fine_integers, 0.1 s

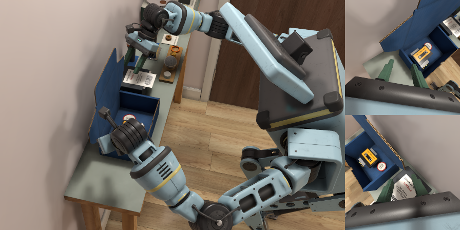R 704 -73 141, 31 50 -81, 85 -52 1, 48. L 669 291 164, 40 -44 -80, -74 -67 0, 47. Base. Camera 426 944 1093, 7 -65 -76, -98 -19 7
70363,-7339,14084,-23777,-13434,-7880,4785,66876,29072,16406,25297,-11210,8336,4661,0,0,0

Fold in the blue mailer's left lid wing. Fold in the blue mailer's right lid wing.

70391,-7362,14052,-23774,-13433,-7872,4785,69565,31025,16494,24157,-12954,7928,4661,1,11,1
